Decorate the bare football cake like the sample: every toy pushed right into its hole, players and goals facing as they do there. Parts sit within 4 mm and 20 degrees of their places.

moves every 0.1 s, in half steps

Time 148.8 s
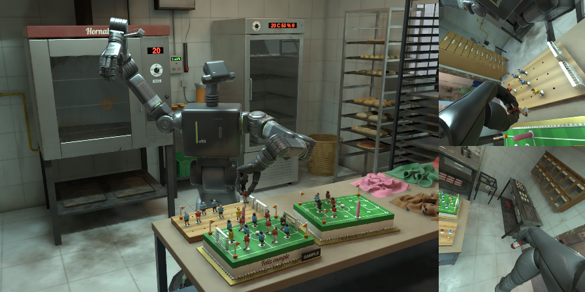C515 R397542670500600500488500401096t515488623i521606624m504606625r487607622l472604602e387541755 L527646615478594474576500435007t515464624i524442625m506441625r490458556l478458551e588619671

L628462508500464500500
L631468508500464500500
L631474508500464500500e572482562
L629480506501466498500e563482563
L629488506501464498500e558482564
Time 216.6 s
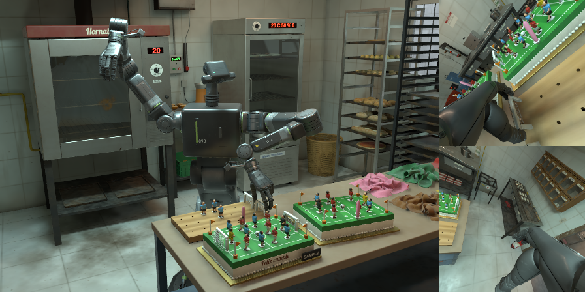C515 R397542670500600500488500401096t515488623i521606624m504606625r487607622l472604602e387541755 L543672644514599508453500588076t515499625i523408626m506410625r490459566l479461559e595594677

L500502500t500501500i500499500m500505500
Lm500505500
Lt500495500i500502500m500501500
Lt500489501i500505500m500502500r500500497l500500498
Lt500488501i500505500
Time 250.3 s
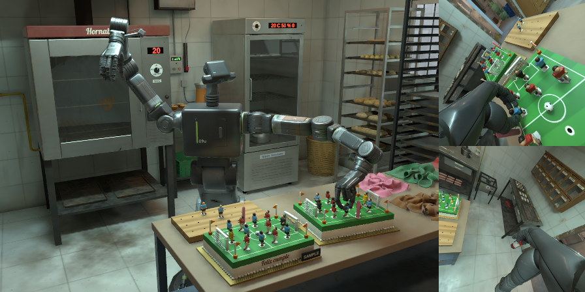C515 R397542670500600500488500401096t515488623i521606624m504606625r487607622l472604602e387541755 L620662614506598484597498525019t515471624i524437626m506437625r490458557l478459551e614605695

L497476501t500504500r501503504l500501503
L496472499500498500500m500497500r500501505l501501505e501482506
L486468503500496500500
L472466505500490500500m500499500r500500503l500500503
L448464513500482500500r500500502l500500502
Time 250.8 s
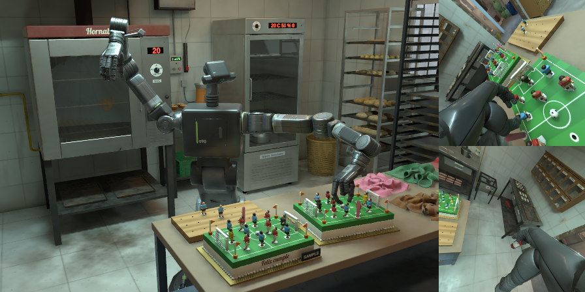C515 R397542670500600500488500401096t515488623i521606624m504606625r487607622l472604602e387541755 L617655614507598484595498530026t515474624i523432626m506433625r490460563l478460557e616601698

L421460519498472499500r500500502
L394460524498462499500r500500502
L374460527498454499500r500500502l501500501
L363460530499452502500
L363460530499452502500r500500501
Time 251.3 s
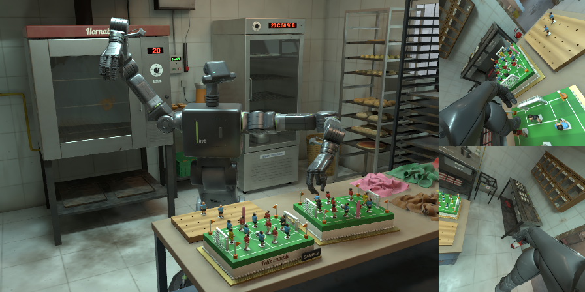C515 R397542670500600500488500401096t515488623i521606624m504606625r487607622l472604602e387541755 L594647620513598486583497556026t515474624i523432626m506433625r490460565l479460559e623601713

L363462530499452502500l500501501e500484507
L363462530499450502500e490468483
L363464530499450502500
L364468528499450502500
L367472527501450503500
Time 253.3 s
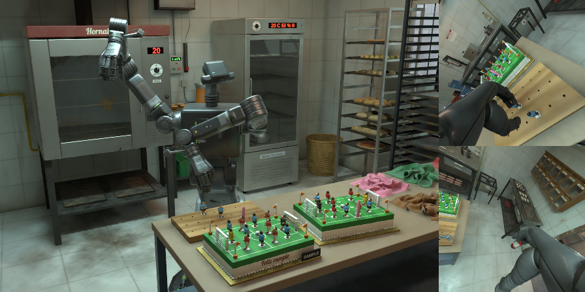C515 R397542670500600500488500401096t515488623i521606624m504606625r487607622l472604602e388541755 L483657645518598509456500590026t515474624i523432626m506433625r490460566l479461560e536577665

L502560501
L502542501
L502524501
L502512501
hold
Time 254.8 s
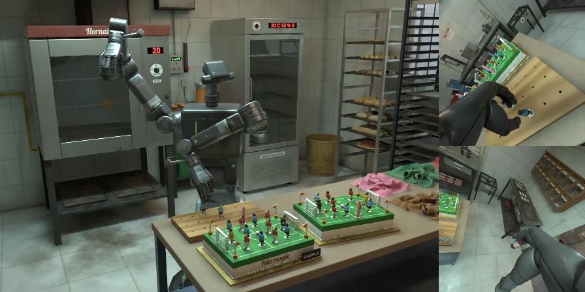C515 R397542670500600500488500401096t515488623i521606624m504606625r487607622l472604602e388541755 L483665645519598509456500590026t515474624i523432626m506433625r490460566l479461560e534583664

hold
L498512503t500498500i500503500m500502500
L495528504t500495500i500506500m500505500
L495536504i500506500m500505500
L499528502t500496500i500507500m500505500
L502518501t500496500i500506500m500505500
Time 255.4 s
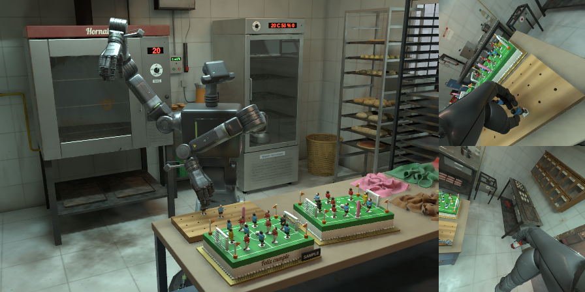C515 R397543670500600500488500401096t515488623i521606624m504606625r487607622l472604602e388541755 L482671645519598509456500590016t515469624i523439626m506438625r490460566l479461560e532586663

Lt500496500i500507499m500505500
Lt500496500i500507499m500505500
L502500501t501500500i500502500m500501500
Lt501493498i499503499m500502499r500500499l500500499
Lt501486495i499506497m499505497r500500497l501500497
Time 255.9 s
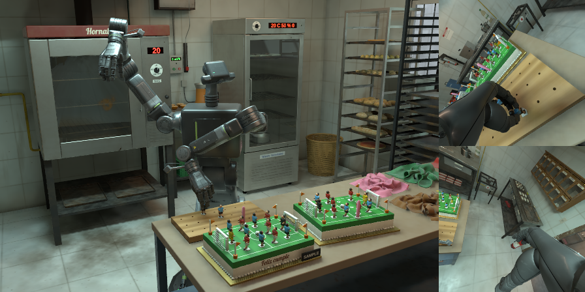C515 R397542670500600500488500401096t515488623i521606624m504606625r487607622l472604602e388541755 L482672645519598509456500590009t515468625i524444626m506442626r490460566l478461560e532587663

Lt502482493i498508496m499507496
Lt502483494r500500497l501499497
L502496501i498509497m500508497r500500497l501499497
L502492501i498510497
L502482501r500500497l500500498
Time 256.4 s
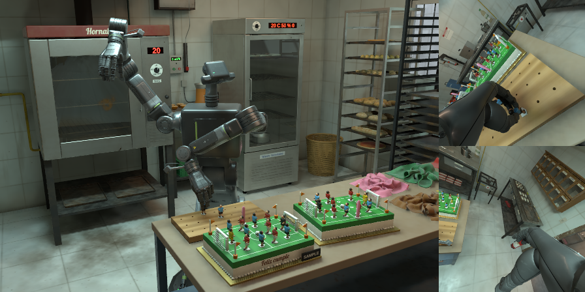C515 R397543670500600500488500401096t515488623i521606624m504606625r487607622l472604602e388541755 L482672645519598509456500590007t515465624i524444626m506443625r490460561l479460555e532587663

L503472502
L503464502r500499497l500500498e507470507
L503458502e507472507
L512456501500504500500e517470507
L528456502500510500500t501484495r500499498l500499499e537468506
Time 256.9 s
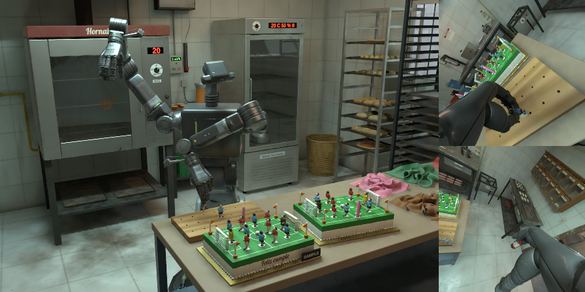C515 R397543670500600500488500401096t515488623i521606624m504606625r487607622l472604602e388541755 L483664645519598509456500590007t515466624i523444626m506443625r490459558l479460553e534582664

L555456501499518502500e568460508
L581458502499528502500e599456512
L610460503500536500500r499499499l500499499
L628462505500542500500
L636464507500546500500
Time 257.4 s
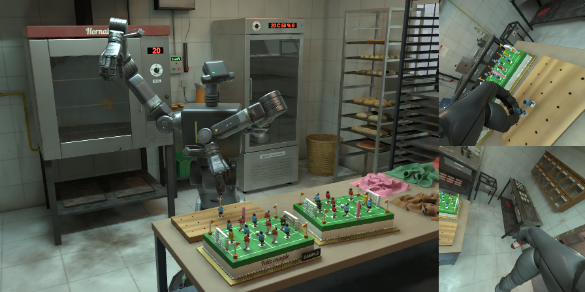C515 R397542670500600500488500401096t515488623i521606624m504606625r487607622l472604602e388541755 L503655646520598504479500598007t515466624i523444626m506443625r490458556l478459551e560572668

L638464508502548501500e688490576
L638466508503548499500e689506599
L638468505500546500500e686528621
L639470506500546500500
L638472505500546500500
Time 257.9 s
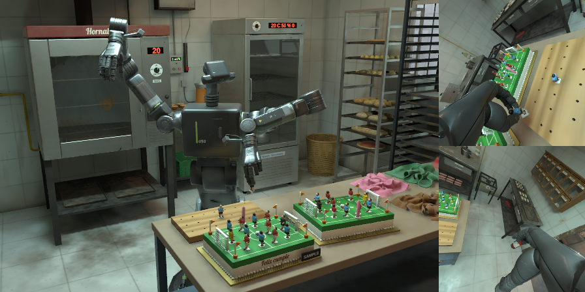C515 R397542670500600500488500401096t515488623i521606624m504606625r487607622l472604602e387541755 L536647647519598497518500598007t515466624i523444626m506443625r490458556l478458551e605576693

L635474505500546500500
L630478505500546500500
L633480504500546500500
L636482504501548498500
L638488505501546498500e514600592
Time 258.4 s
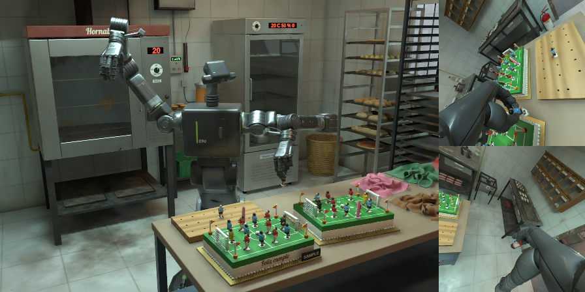C515 R397542670500600500488500401096t515488623i521606624m504606625r487607622l472604602e387541755 L568642648515598490554500584007t515466624i523444626m506443625r490458556l478458551e627608728

L639492503499548497500e503572570
L639498503499548497500e499546550
L636500504499550497500e497530525
L636506504501548498500e498512506
L634512503501548498500e500496493
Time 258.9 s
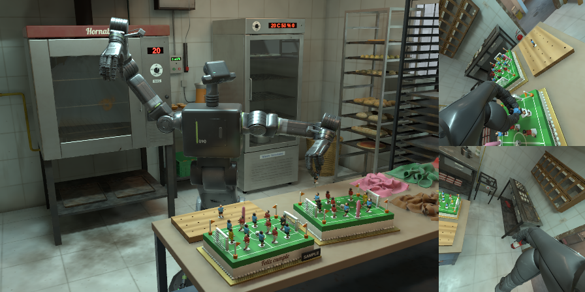C515 R397542670500600500488500401096t515488623i521606624m504606625r487607622l472604602e387541755 L601641649510598484582501557007t515466624i523444626m506443625r490458556l478458551e627620739

L618522501501542498500e501484484
L602530500499538497500
L572534501499526497500
L546536500499518497500
L520534499
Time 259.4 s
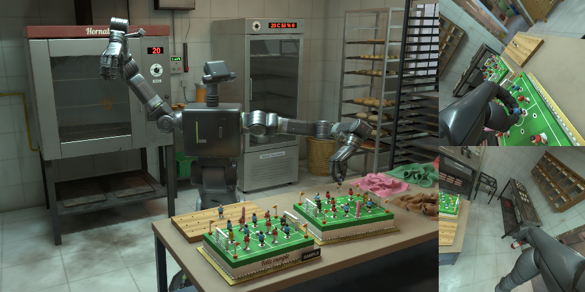C515 R398542670500600500488500401096t515488623i521606624m504606625r487607622l472604602e387541755 L623648650506598482594501533007t515466624i523444626m506443625r490458556l478458551e628617735

L507530497501504498500
L499522497
L498512499
L498504499
hold
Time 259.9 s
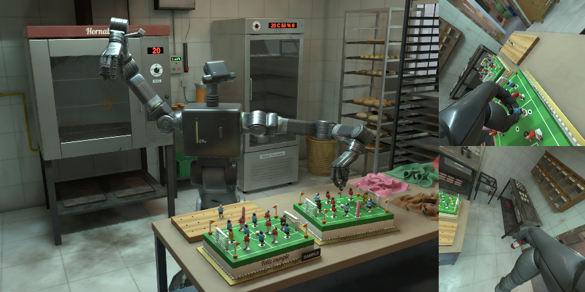C515 R397542670500600500488500401096t515488623i521606624m504606625r487607622l472604602e387541755 L625654650506598482595500531007t515466624i523444626m506443625r490458556l478458551e628616735

hold
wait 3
L496498499
L494498498
L492498497
hold
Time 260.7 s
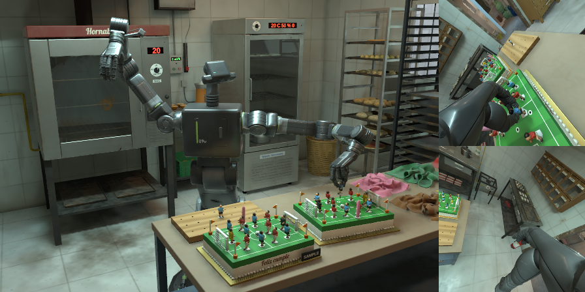C515 R397542670500600500488500401096t515488623i521606624m504606625r487607622l472604602e387541755 L624654650506598482595500531007t515466624i523444626m506443625r490458556l478458551e628616735

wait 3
L498498499
hold
hold
L494502501500496500500
L492506504502492501500
L492508504
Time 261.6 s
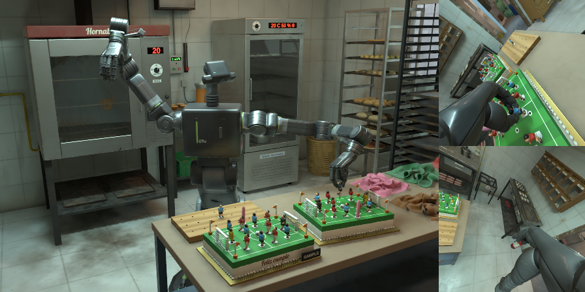C515 R397542670500600500488500401096t515488623i521606624m504606625r487607622l472604602e387541755 L623654650506598483594500534007t515466624i523444626m506443625r490458556l478458551e628617736

L497506501
L496506495
L496508492
L496510492
L497510493
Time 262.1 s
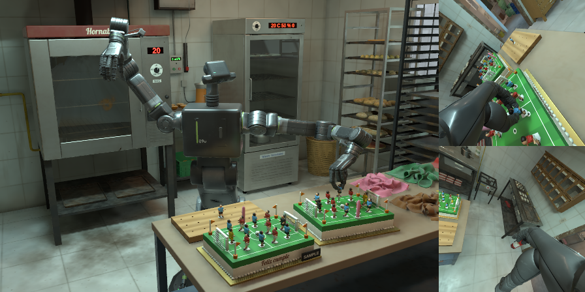C515 R398542670500600500488500401096t515488623i521606624m504606625r487607622l472604602e387541755 L623657649506598483594500535007t515466624i523444626m506443625r490458556l478458551e628617736

L496512495
L497514498
L497516501
L499518502e501494506
L497516501e501492506
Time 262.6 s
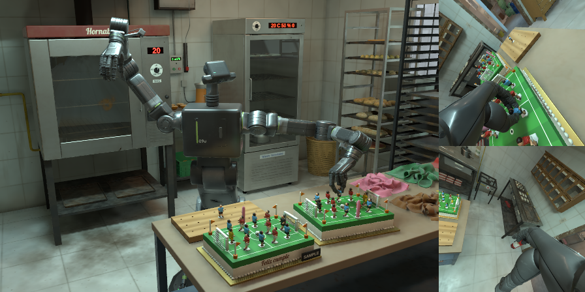C515 R398542670500600500488500401096t515488623i521606624m504606625r487607622l472604602e387541755 L623661649506598483594500535007t515466624i523444626m506443625r490458556l478458551e628617736

L498510499e501492503
L497504498e501494498
Le500498500
L498500499
hold
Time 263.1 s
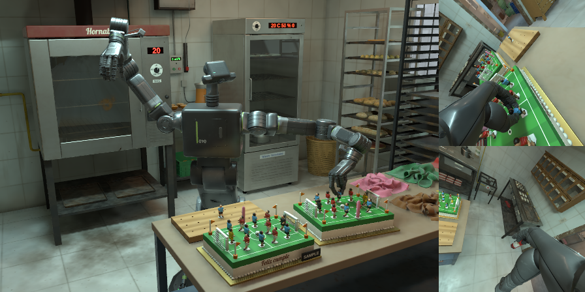C515 R397542670500600500488500401096t515488623i521606624m504606625r487607622l472604602e387541755 L623662649506598483594500535007t515466624i523444626m506443625r490458556l478458551e628616736

hold
hold
hold
L498498499t500489497i499507498m499506497r500499500
L498496499t500497499i500502499m500502499r500499500
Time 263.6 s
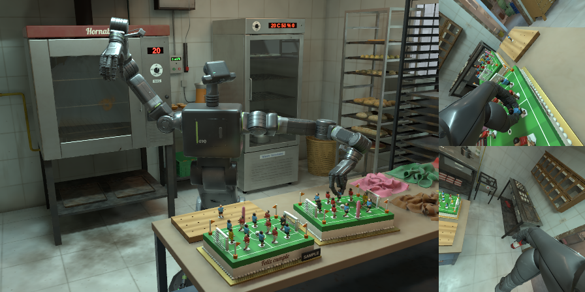C515 R397542670500600500488500401096t515488623i521606624m504606625r487607622l472604602e387541755 L623662649506598483594500535007t515466624i523444626m506443625r490458556l478458551e628616736

Lt500501500i500499500m500499500r500501500
L497496498t500501500i500498500m500498500r500501500
Lt500501500i500498500m500498500
L497496498t500502500i500497500m500498500
L498490499t500506500i499492500m500493500r500500502l500501501
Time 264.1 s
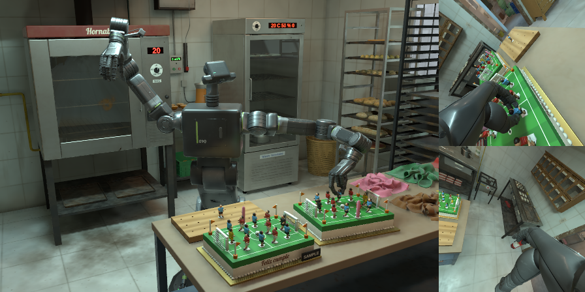C515 R398542670500600500488500401096t515488623i521606624m504606625r487607622l472604602e387541755 L623662649506598483594500535012t515468624i524442626m506440626r490458556l478458551e628615736

L498482499t500507500i500491500m500492500r500500504l500501504
L498472499t500504500r500499505l500501503
L494468498500498500500r500501506l501501505
L478466497500492500500r500500504
L455468495498484499500l500500503
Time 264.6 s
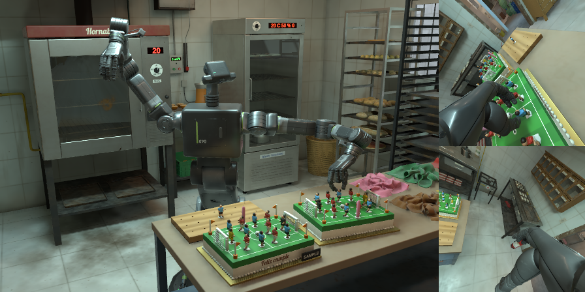C515 R398542670500600500488500401096t515488623i521606624m504606625r487607622l472604602e387541755 L622656649506598483593501536026t515474624i524433626m506432626r490459563l478460557e628615737

L419472490497470498500r500500502l500500502
L389478489497458498500
L368480487497450498500e499510519
L367484486497448498500r500501501l501500501
L365486485495448497500
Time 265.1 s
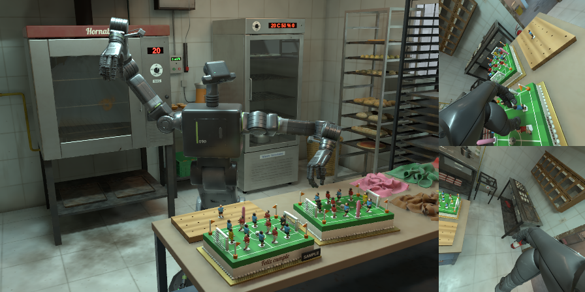C515 R397542670500600500488500401096t515488623i521606624m504606625r487607622l472604602e387541754 L597651647515598484576499565026t515474624i524433626m506432626r490459565l478460559e628617741

L365490485497448498500r500501501
L365494485497448498500
L368496484497448498500
L368498484497448498500l500501500e468416366
L366498483497448498500e443398339
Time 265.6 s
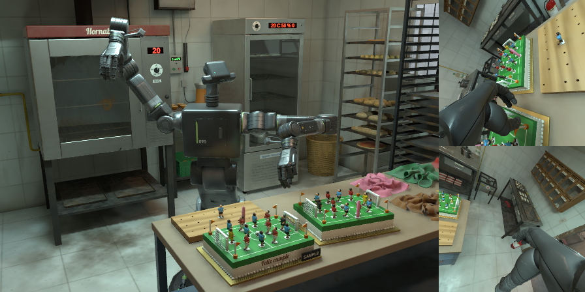C515 R397542670500600500488500401096t515488623i521606624m504606625r487607622l472604602e388541754 L566650644523597490543499590026t515474624i524433626m506432626r490460566l479461559e626604720

L367500481498448496500
L367504481498448496500
L366506483498448496500
L368506484499448497500e329446353
L369508485501448496500
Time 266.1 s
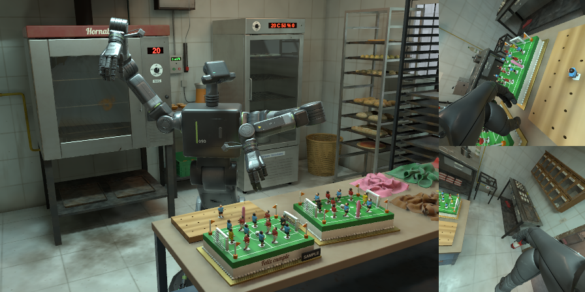C515 R397542670500600500488500401096t515488623i521606624m504606625r487607622l472604602e387541755 L535651640530596500501500600026t515474624i524433626m506432626r490460566l479461559e596584680

L369508485501448496500
L368512487501448496500
L374516489501452496500e327502448
L402518491501462496500e357492475
L432518492499474497500e399498488
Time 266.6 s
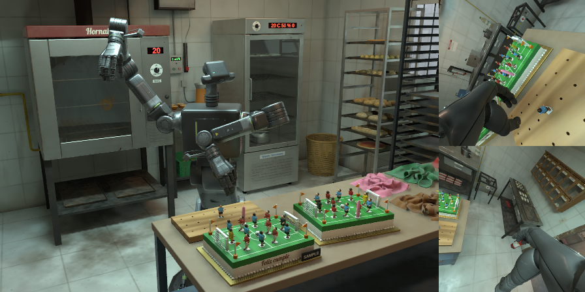C515 R397543670500600500488500401096t515488623i521606624m504606625r487607622l472604602e388541755 L505654637531594513461500592026t515474624i524433626m506432626r490460566l479461559e554582663

L468522497500486500500e450506495
L492526502e480518494
L504530501e493516495
L504530501
L502532501
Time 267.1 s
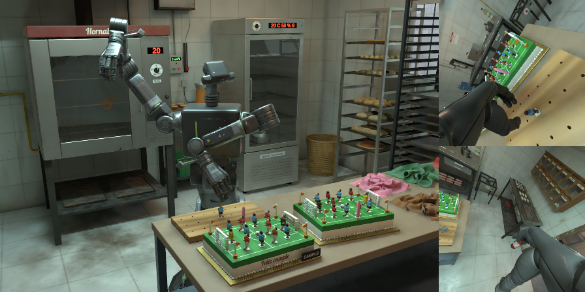C515 R397543670500600500488500401096t515488623i521606624m504606625r487607622l472604602e388541754 L501661637531594515455500589026t515474624i524433626m506432626r490460566l479461559e547586662

L500526500
L500518500
L502510501
L503504502
hold
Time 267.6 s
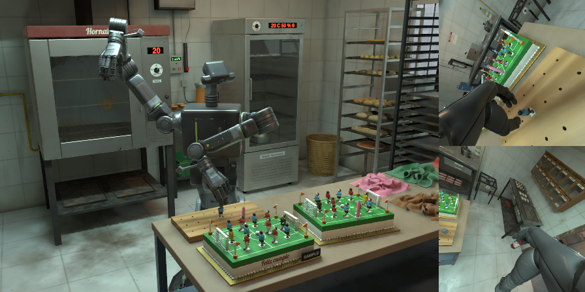C515 R397542670500600500488500401096t515488623i521606624m504606625r487607622l472604602e388541754 L500665637531594515456500590026t515474624i524433626m506432626r490460566l479461559e547588661

hold
hold
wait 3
L506498502
hold
hold
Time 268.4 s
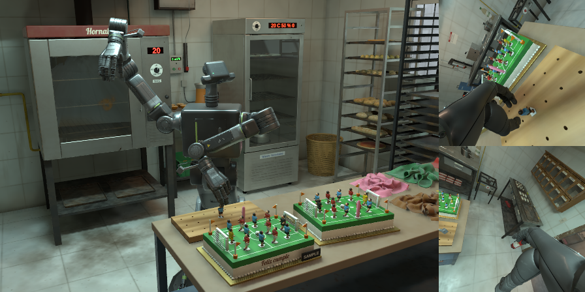C515 R397542670500600500488500401096t515488623i521606624m504606625r487607622l472604602e388541754 L501665637530594515456500590026t515474624i524433626m506432626r490460566l479461559e547588661

hold
L501514503t500499500i500503500m500502500
L497528505500498500500t500495500i500507500m500506500
L497536505
L499530502t500495500i500507499m500506499
L502518501t500496500i500507500m500506500
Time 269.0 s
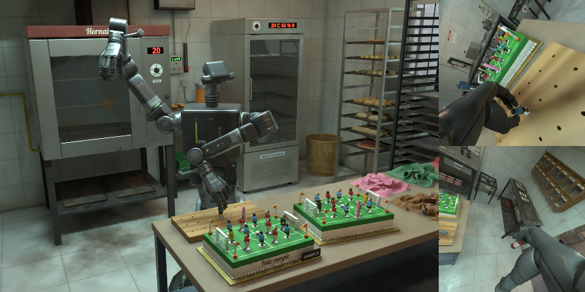C515 R397543670500600500488500401096t515488623i521606624m504606625r487607622l472604602e388541754 L500671637531594516455500589016t515470624i524439626m506438626r490460566l479461559e546592660

L502508501t500496500i500506500m500505500
L502502501t500496500i500506500m500505500
Lt500499500i500503499m500501500
Lt501492498i499505498m500503498r500500499
Lt502485495i498507497m499505497r500500497l501500498
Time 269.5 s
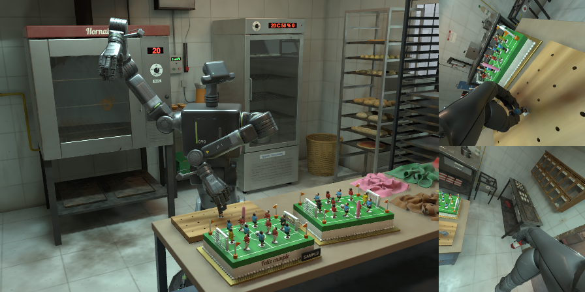C515 R397542670500600500488500401096t515488623i521606624m504606625r487607622l472604602e388541754 L500672637530594515455500589009t514468625i524445626m506443625r490460566l479461559e545593660

Lt502481493i498509496m499507496
Lr500500497l501499497
L503496502i498511496m500508497r500500497
L502492501r500500497l501500497
L502482501r500500497l500500498
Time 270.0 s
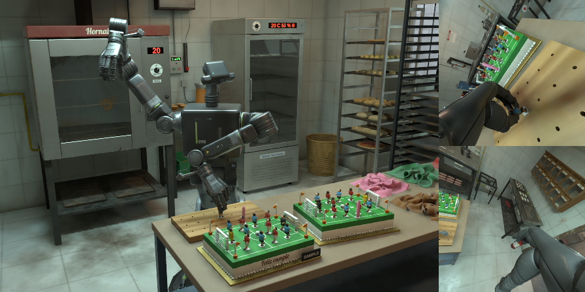C515 R397543670500600500488500401096t515488623i521606624m504606625r487607622l472604602e388541754 L500672637530594515455500589007t515466624i525445626m506443625r490460561l479461556e545593660

L502474501
L503464502r500499497l500500498
L503458502e505472506
L513454502500504500500
L529454500500510500500t503483494r500499498l500499499
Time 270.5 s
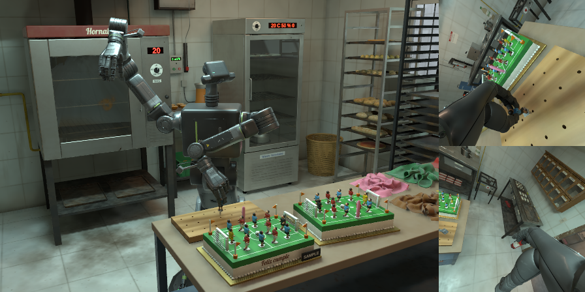C515 R397542670500600500488500401096t515488623i521606624m504606625r487607622l472604602e387541755 L500665637531594515455500589007t514466624i525445626m507443625r490460558l479461553e547587661

L558456501500520500500
L584456502501530503500
L614458501500540500500m499509496r499499499l500499499e641462542
L630460502500546500500e661466562
L640460502500550500500e677482585
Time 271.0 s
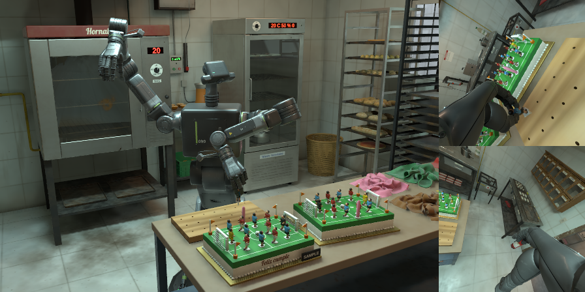C515 R397543670500600500488500401096t515488623i521606624m504606625r487607622l472604602e388541755 L522654637533594507481500598007t515466624i525445626m506443625r490458556l478459551e574579669

L639460503500552500500e683504609
L641464503500552500500e681528632
L643468504500552500500e667556652
L644470502500552500500e648586665
L643472501500552500500e618608667
